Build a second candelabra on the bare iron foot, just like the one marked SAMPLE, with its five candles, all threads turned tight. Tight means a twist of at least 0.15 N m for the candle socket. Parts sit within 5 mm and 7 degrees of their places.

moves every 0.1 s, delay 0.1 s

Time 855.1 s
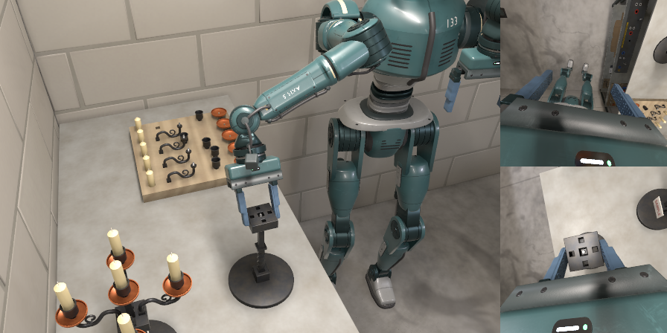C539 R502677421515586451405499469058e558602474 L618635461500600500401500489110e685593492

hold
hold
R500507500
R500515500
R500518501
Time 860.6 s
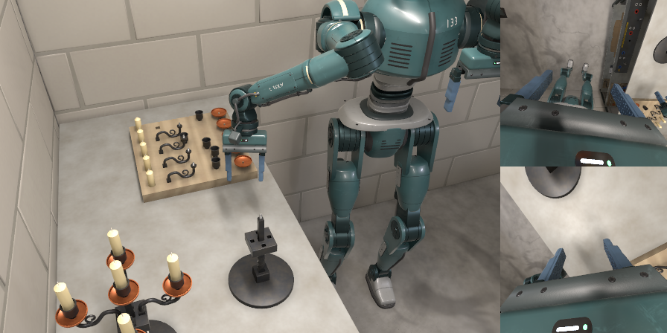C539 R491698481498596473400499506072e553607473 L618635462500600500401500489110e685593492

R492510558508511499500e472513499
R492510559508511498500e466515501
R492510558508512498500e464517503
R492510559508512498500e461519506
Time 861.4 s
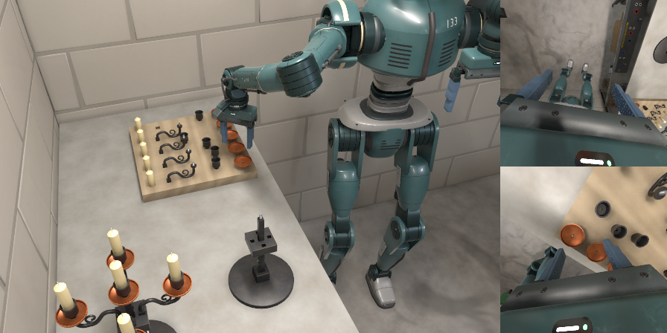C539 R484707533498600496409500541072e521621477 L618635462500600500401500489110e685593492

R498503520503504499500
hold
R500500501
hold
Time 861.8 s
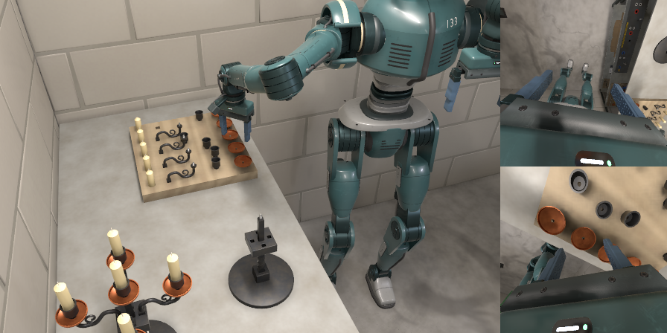C539 R483708542500600500412500547072e514624480 L618635462500600500401500489110e685593492

hold
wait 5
R500501500
hold
hold
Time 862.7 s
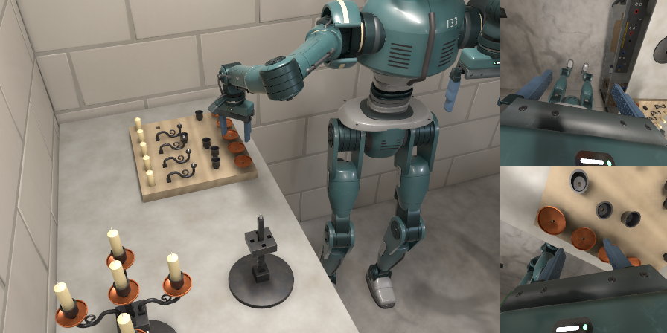C539 R483708542500600501411500546072e514624480 L618635462500600500401500489110e685593492

hold
R500508500500500500494
R500516500
R499519500
R499518499
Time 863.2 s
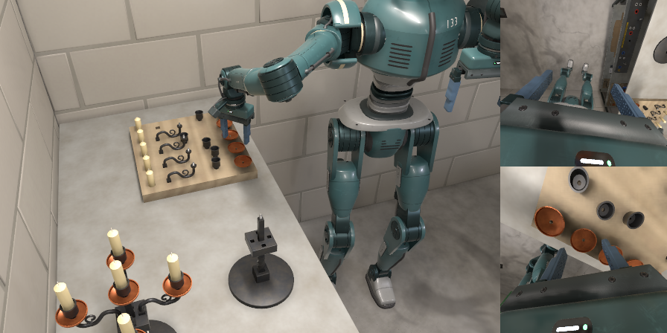C539 R483712542500600501411500546066e513626481 L618635462500600500401500489110e685593492

R500516500
R500514500
R500508500
hold
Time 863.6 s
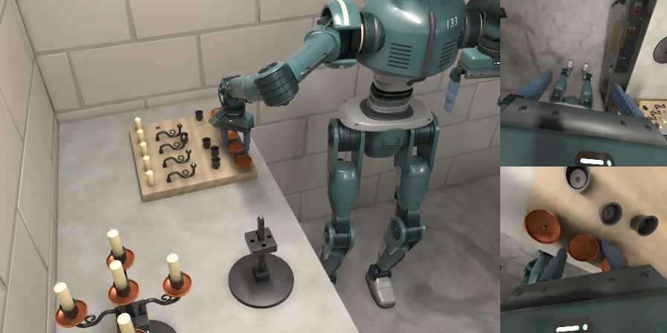C539 R483719542500600501411500546066e511629482 L618635462500600500401500489110e685593492

R500500500
hold
R500500500499500501460
R500500500499500501460
R500500500500500500460
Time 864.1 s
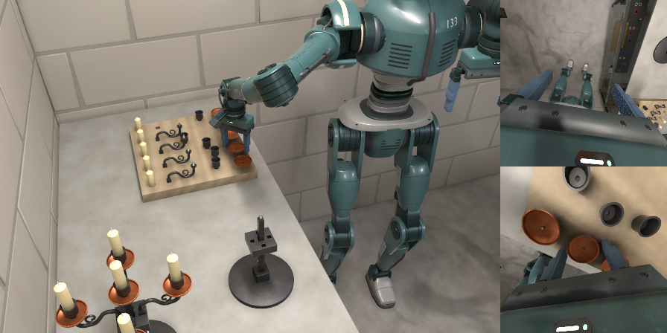C539 R483720542500600500411500546066e511630482 L618635462500600500401500489110e685593492

R500500500500500499460
R500500500500500500490
R500500500500500500490
R500500500500500500490
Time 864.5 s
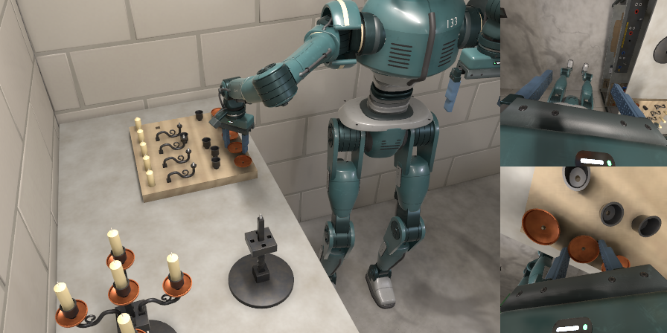C539 R483720542500600500411500546054e511630482 L618635462500600500401500489110e685593492

R500500500
R500499500
R500492500
R499484499500499500500
R495479494501492501500
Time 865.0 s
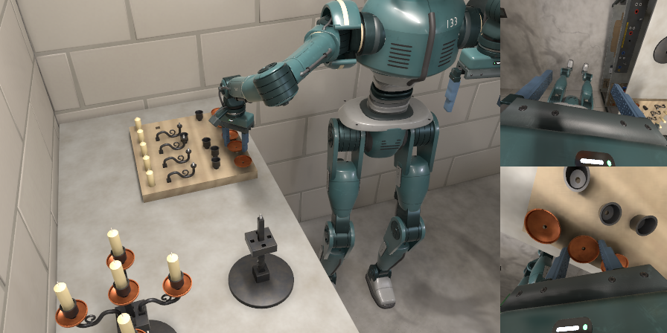C539 R483718542500600500411500546054e511629482 L618635462500600500401500489110e685593492

R487478486501482501500
R476483475501473502500
R467489465500467503500
R465493463500466503500
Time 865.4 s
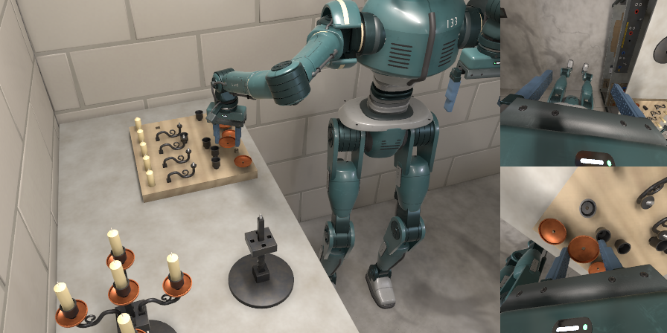C539 R475709534497600501401497516054e518626478 L618635462500600500401500489110e685593492

R468494466500469503500
R475495473499476502500
R483497482499484501500
R492499492500492501500
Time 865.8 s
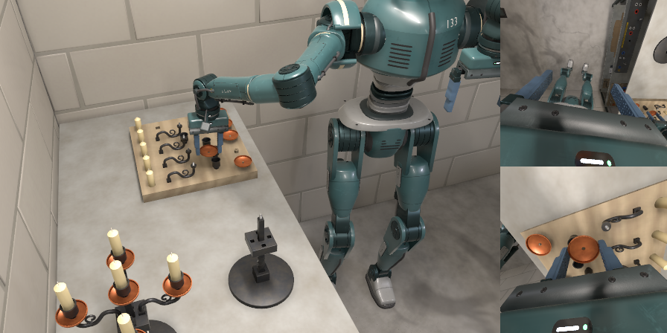C539 R463707520494600498404494474054e521627476 L618635462500600500401500489110e685593492

R498500498500498501500
hold
hold
hold
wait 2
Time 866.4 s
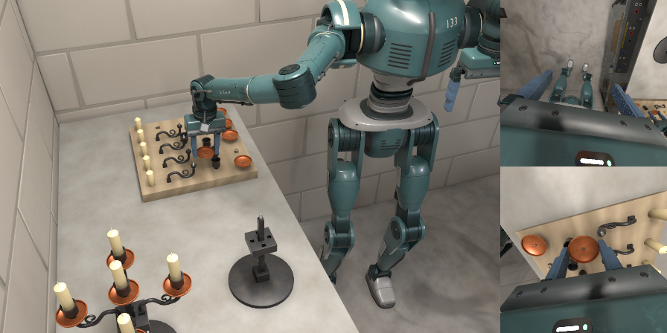C539 R462707519493600498405493470054e521628476 L618635462500600500401500489110e685593492

R495500497
R489502493
R486503490
R485503490
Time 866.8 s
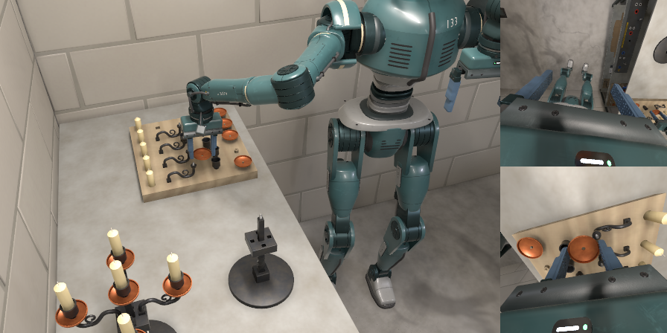C539 R458707517493600498405493470054e520628477 L618635462500600500401500489110e685593492

R486502491
R489502492
hold
R499500499
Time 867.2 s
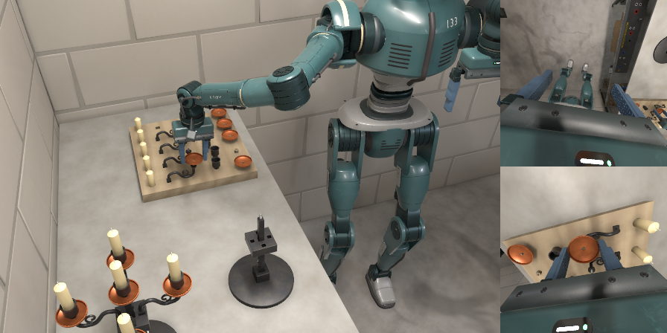C539 R453708513493600498405493470054e518630478 L618635462500600500401500489110e685593492

hold
hold
R499500499
R499501499
R500502500499500499500
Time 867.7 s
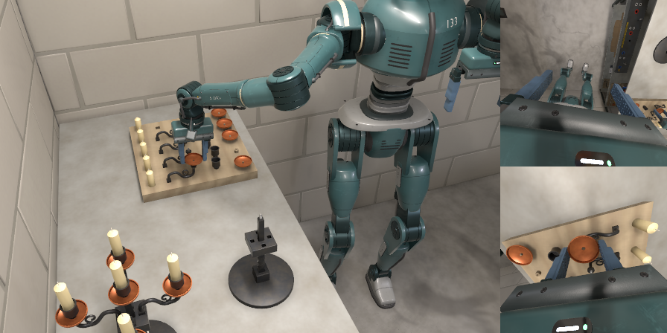C539 R453708513493600498405493470054e518630478 L618635462500600500401500489110e685593492

R500504500
R499505500500500500500
R499504500
R500504500
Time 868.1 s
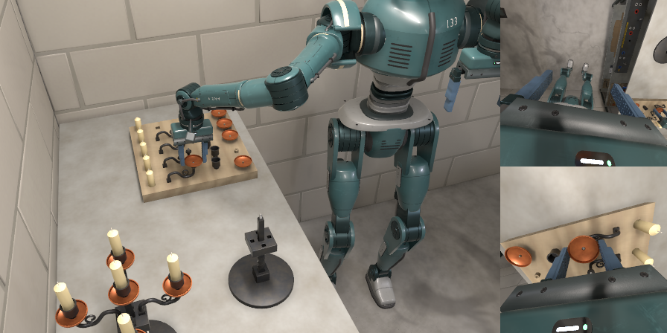C539 R453710513494600498405494470054e517630478 L618635462500600500401500489110e685593492

R500505500
R500505499
R500504499
R500500500
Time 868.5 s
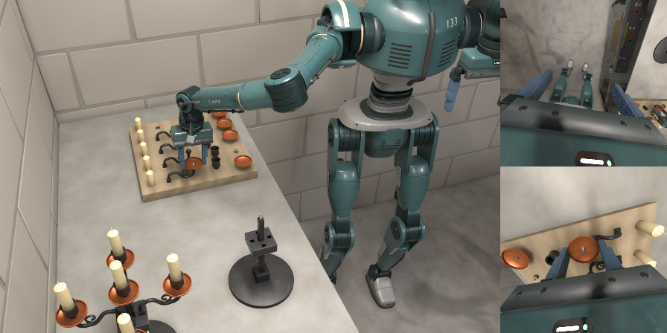C539 R453712513494600498405493470054e517631479 L618635462500600500401500489110e685593492

hold
hold
hold
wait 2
R500500500500500500512
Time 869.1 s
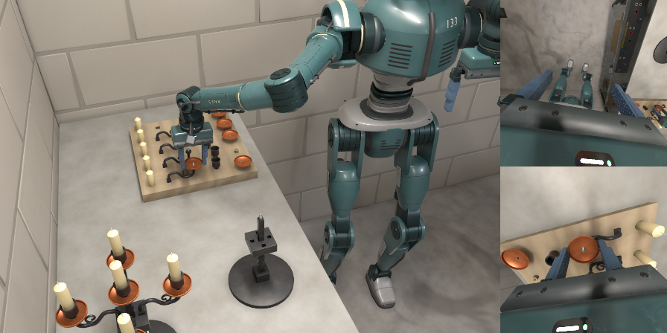C539 R453712513494600498405493470054e517631479 L618635462500600500401500489110e685593492

hold
hold
hold
hold
R500495500
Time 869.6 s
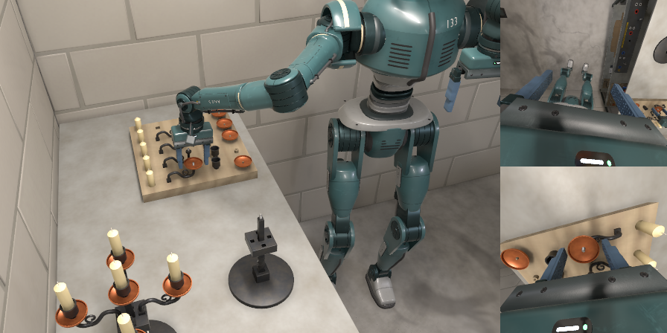C539 R453712513494600498405493470066e517631479 L618635462500600500401500489110e685593492

R501486500
R499481506500501500500
R496480516500503499500
R492487530500506498500
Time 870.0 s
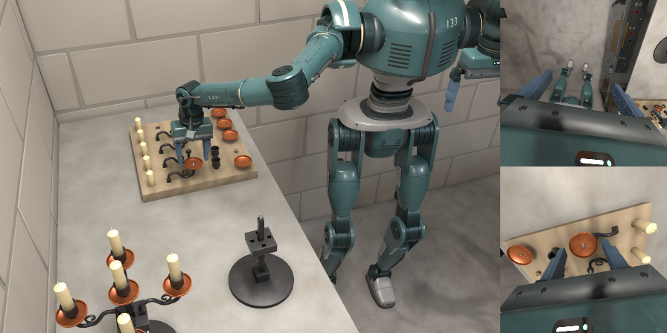C539 R453707514493600498405493471066e517629478 L618635462500600500401500489110e685593492

R487497543501508498500
R484504551501508498500
R484505553500508498500
R486505551500508498500
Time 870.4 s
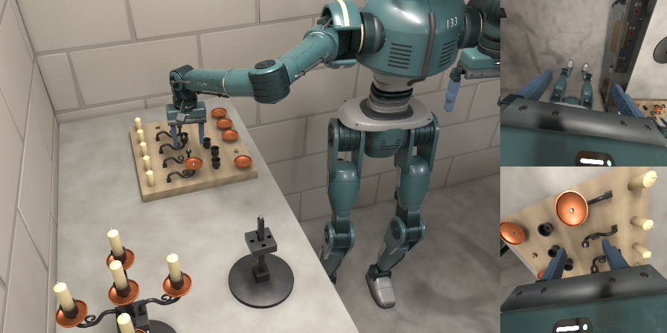C539 R447704531496600499402496481066e505629486 L618635462500600500401500489110e685593492

R487504548501507498500
R489503538501506499500
R492503527500504499500
R495502516500502500500
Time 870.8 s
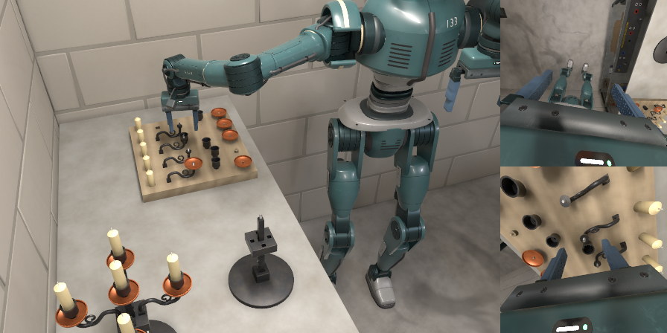C539 R442706552500600500400500492066e492631499 L618635462500600500401500489110e685593492

R498500506
hold
hold
hold
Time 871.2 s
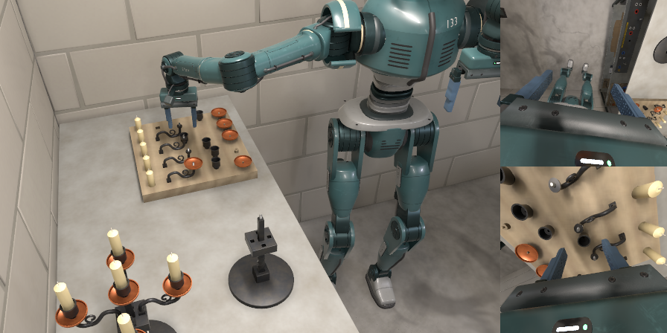C539 R441707556500600500400500494066e489631503 L618635462500600500401500489110e685593492

hold
hold
R499509500501501500474
R499517500
R499521500
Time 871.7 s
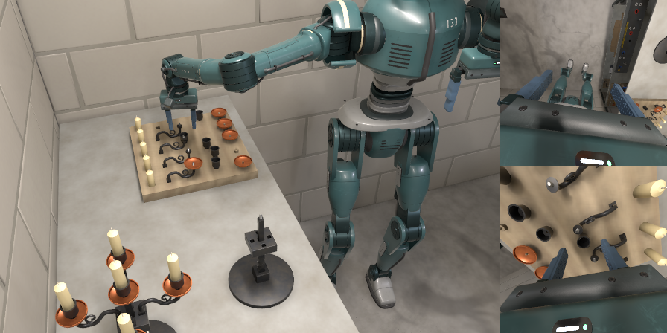C539 R440709556500600500400500495059e489632503 L618635462500600500401500489110e685593492

R500521500
R500519501
R500516500
R500509500
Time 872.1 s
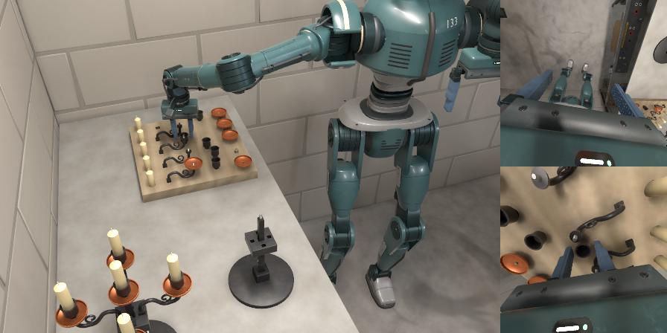C539 R440718556500600501400500495040e487634505 L618635462500600500401500489110e685593492

R500503500
hold
hold
R500500500500500500460
hold
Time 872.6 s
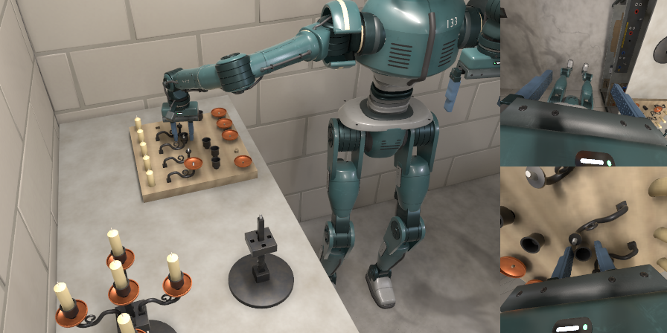C539 R440720556500600501400500495040e487634506 L618635462500600500401500489110e685593492

hold
hold
hold
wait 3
R500497500
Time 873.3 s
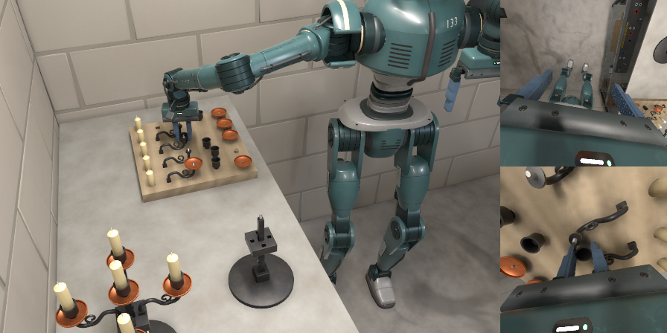C539 R440720556500600501400500495028e487634506 L618635462500600500401500489110e685593492

R500491500
R500481500
R501468500500498500500
R501456498500496500500
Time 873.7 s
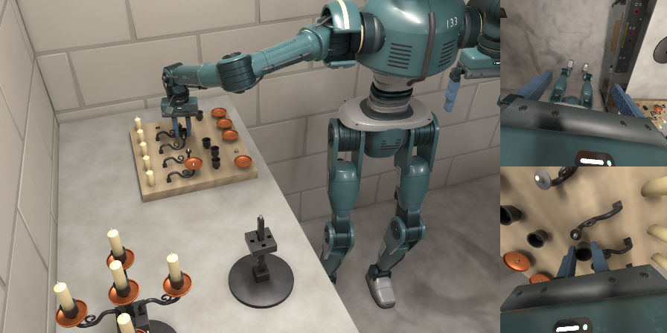C539 R440714556500600501400500494028e488633505 L618635462500600500401500489110e685593492

R502446495500494500500e509493487
R506451484500491501500
R512467466500487502500
R516488453500486502500
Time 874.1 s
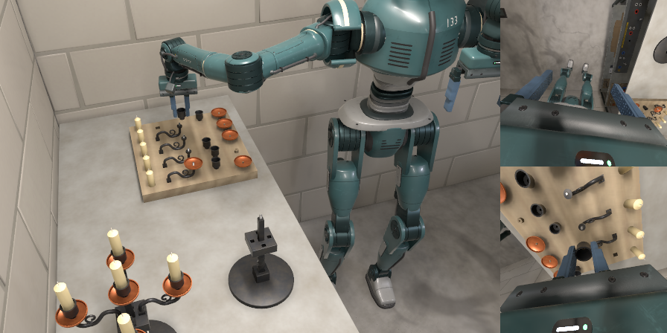C539 R442692551498600501402498483028e493629498 L618635462500600500401500489110e685593492

R517510448500486501500
R517523449500487501500
R517526452500488501500e535508476
R515522460499490501500e528509483
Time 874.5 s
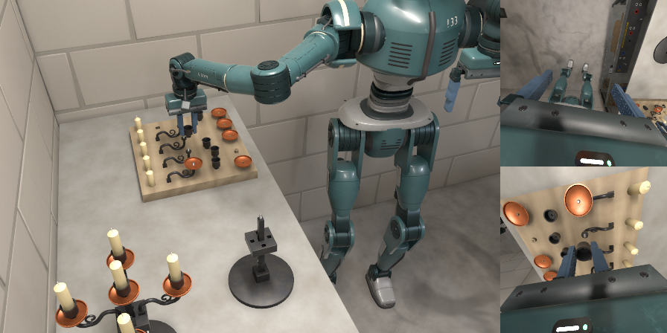C539 R450697528495600500407495462028e508629484 L618635462500600500401500489110e685593492

R511516471499493501500
R506510483500496501500
hold
hold
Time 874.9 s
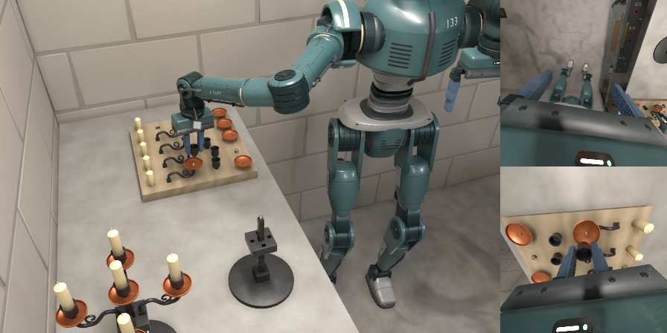C539 R454704517494600499411494454028e518632478 L618635462500600500401500489110e685593492

R500499500
hold
hold
R500500500
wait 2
R499502495499500500500
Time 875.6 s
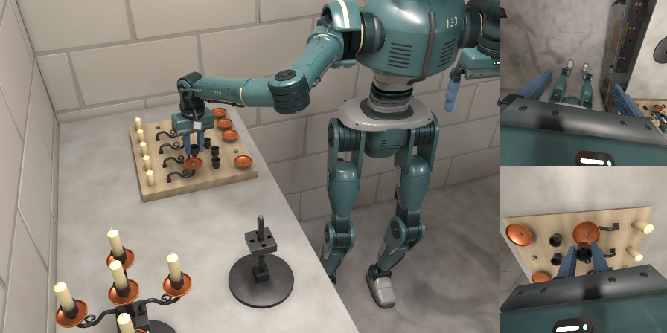C539 R454704517494600499411494454028e518632478 L618635462500600500401500489110e685593492

R499504491
R499505490499500501500
R499504492
R500502495
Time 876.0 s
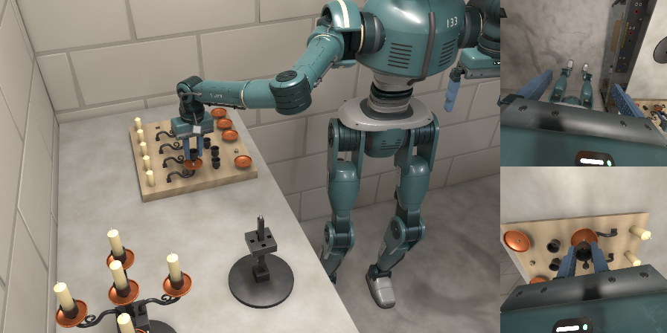C539 R453705513493600498411493454028e519632477 L618635462500600500401500489110e685593492

hold
R500500500
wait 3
R499501501
R499503501
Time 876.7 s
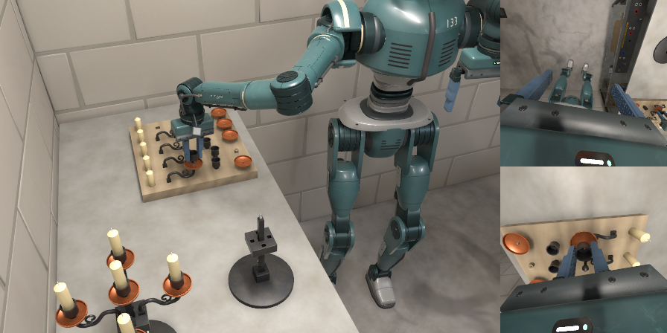C539 R453706513493600498411492454028e520632477 L618635462500600500401500489110e685593492

R500504500
R500504499
R500504500
R500504500
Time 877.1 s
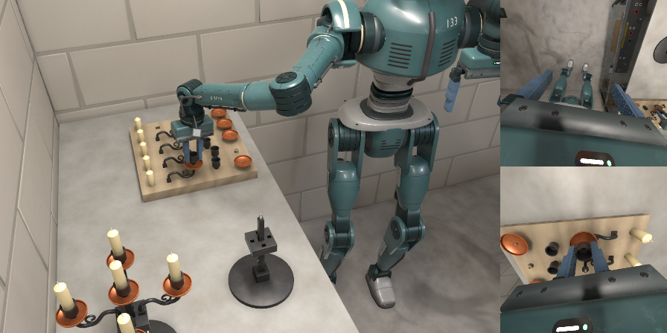C539 R453707513493600498411492454028e519633477 L618635462500600500401500489110e685593492

R499503500
R499502500
hold
R499501500
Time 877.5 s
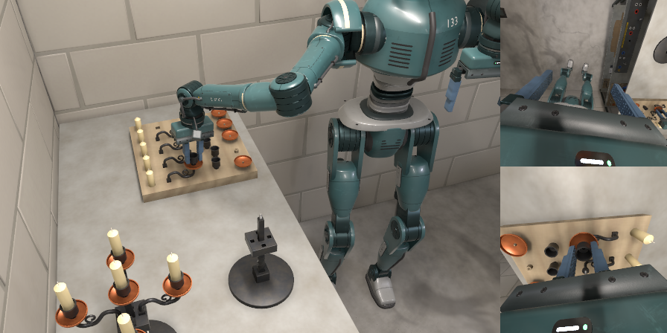C539 R453708513493600498411492454028e519634478 L618635462500600500401500489110e685593492

hold
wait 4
R499501500499524500500
R499501500497548499500
R499501500497556499500
